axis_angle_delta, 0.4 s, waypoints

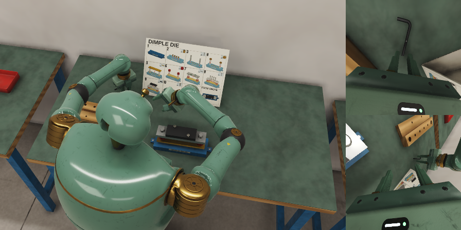R 495 129 160, 0 71 -71, 1 71 71, 60. L 568 379 39, 0 1 -100, 90 -43 0, 22. Base. Camera -340 -391 1352, 54 29 -79, 48 -88 0

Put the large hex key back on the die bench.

right position: 0.0 0.1 0.1; rotation: 0.39 0.26 0.88 0.1
left position: 0.0 0.0 4.4; rotation: -0.57 -0.67 -0.48 0.6; gripper: 6.1
base: 0.0 0.0 0.0
